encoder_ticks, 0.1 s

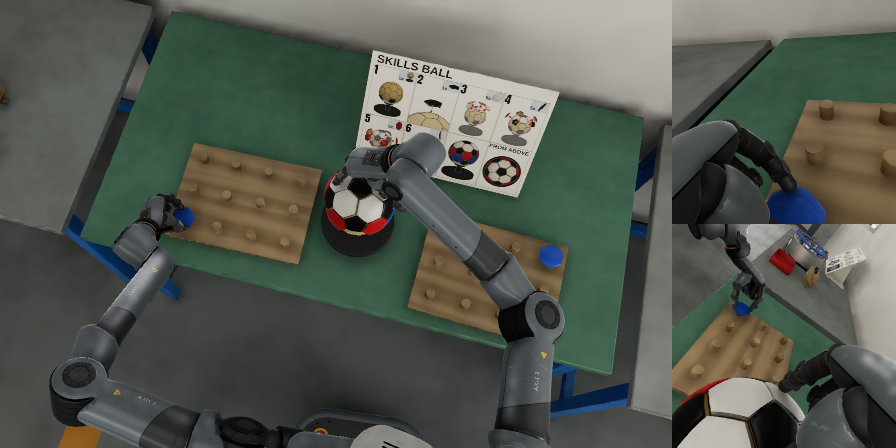R joints 76 25 -49 74 84 -72 -19, 640 89 1031, 0 0 -100, 25 97 0, 62, tips 16 -7 124, 28 99 126, 6 44 75, -13 40 67. L joints 27 91 -60 94 63 -18 75, 580 510 831, 18 -37 -91, -84 -54 5, 20, tips 15 -21 124, 26 -71 125, 6 -45 63, -14 -43 57. Torso joints 630. Base. Camera 103 66 2334, 32 5 -95, 14 -99 0
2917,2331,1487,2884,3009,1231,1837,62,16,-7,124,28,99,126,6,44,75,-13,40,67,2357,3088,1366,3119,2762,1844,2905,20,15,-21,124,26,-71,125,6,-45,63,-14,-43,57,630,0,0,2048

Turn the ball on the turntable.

2929,2332,1494,2880,3015,1219,1838,60,17,-6,124,28,98,126,6,44,75,-13,40,67,2372,3112,1369,3143,2813,1822,2895,5,17,-26,123,26,-66,124,6,-45,65,-14,-42,58,631,0,0,2048
